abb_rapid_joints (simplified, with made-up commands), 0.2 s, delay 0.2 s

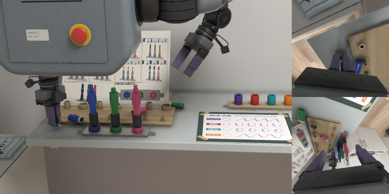R joints 96 50 -108 90 -67 41 16, 465 -215 198, -30 54 -79, -88 -47 1, 94. L joints 90 42 -125 112 -55 -11 36, 380 218 27, -2 -4 -100, 87 -50 1, 11. Torso joints 606. Base. Camera -1018 -364 621, 93 17 -33, 17 -98 -4
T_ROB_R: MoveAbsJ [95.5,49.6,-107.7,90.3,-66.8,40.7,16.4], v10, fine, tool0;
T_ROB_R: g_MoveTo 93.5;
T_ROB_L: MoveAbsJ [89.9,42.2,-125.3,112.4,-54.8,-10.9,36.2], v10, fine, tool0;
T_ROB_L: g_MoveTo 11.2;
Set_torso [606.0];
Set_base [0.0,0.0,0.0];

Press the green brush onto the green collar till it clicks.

T_ROB_R: MoveAbsJ [95.1,49.5,-107.8,90.0,-66.4,40.5,16.2], v10, fine, tool0;
T_ROB_L: MoveAbsJ [96.7,44.0,-123.4,114.6,-56.0,3.5,15.7], v200, fine, tool0;
T_ROB_L: g_MoveTo 5.8;
Set_torso [610.4];
Set_base [-0.1,-0.2,0.0];
